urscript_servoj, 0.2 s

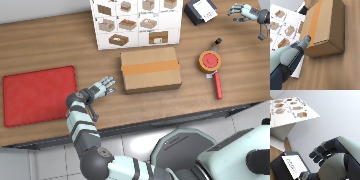R joints 113 68 19 77 -35 -25 -78, 569 -416 159, 48 30 -83, 70 44 56, 30, tips 13 18 104, 17 61 105, 4 61 105, -10 61 102. L joints 128 40 9 85 -7 -41 -90, 531 300 157, 0 1 -100, -38 92 1, 25, tips 47 -87 62, 22 -120 81, 4 -129 86, -14 -119 85. Torso joints 781. Base. Camera 239 306 1222, 22 -13 -97, -49 -87 1
servoj([1.9637, 1.1887, 0.3308, 1.3411, -0.6149, -0.4279, -1.3659]) # right
rq_move(160) # right
set_thumb([0.013, 0.018, 0.104]) # right
set_index([0.017, 0.061, 0.105]) # right
set_middle([0.004, 0.061, 0.105]) # right
set_ring([-0.010, 0.061, 0.102]) # right
servoj([2.2377, 0.6933, 0.1507, 1.4872, -0.1295, -0.7188, -1.5723]) # left
rq_move(177) # left
set_thumb([0.047, -0.087, 0.062]) # left
set_index([0.022, -0.120, 0.081]) # left
set_middle([0.004, -0.129, 0.086]) # left
set_ring([-0.014, -0.119, 0.085]) # left
set_torso([0.781])
set_base([0.000, 0.000, 0.0000])

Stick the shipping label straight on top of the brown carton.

servoj([1.5881, 1.1419, 0.5655, 1.1563, -0.8947, -0.4127, -1.2755]) # right
rq_move(159) # right
set_ring([-0.010, 0.062, 0.102]) # right
set_thumb([0.047, -0.088, 0.062]) # left
set_index([0.022, -0.120, 0.082]) # left
set_middle([0.003, -0.128, 0.085]) # left
set_ring([-0.015, -0.122, 0.081]) # left
